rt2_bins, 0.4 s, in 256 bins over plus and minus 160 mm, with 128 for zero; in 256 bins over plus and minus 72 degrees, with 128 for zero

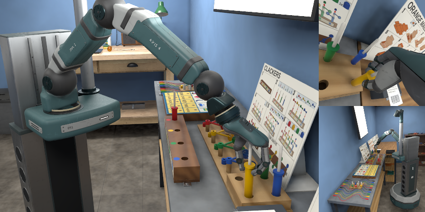R 711 188 124, 0 0 -100, 97 25 1, 17, tips 15 27 124, 24 59 125, 6 59 126. Base. Camera 1101 -461 541, -71 63 -32, 67 74 -2

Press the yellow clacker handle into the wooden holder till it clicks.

0 104 136 155 127 127 132 255 129 134 126 128 124 127 128 124 126 128 128 128
